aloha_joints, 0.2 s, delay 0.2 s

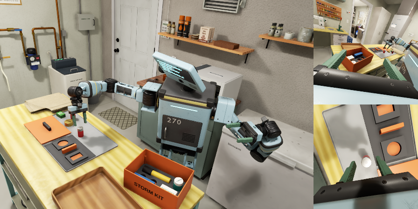R joints 102 106 -82 92 -76 91 -73, 277 -641 1093, 17 21 -96, 86 -51 4, 59. L joints 26 51 31 128 -59 71 -18, 339 287 1304, 41 -91 -8, -91 -42 4, 110. Torso joints 503. Base. Camera 1329 104 1890, -87 -20 -45, -27 96 9
[0.453, 0.884, 0.548, 2.242, -1.027, 1.237, -0.319, 1.00, 1.775, 1.851, -1.437, 1.604, -1.324, 1.593, -1.267, 0.54, 0.503, 0.000, 0.000, 0.000]

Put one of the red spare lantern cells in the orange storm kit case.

[0.453, 0.884, 0.548, 2.242, -1.027, 1.237, -0.318, 1.00, 1.760, 1.847, -1.456, 1.528, -1.290, 1.605, -1.323, 0.54, 0.503, 0.000, 0.000, 0.000]
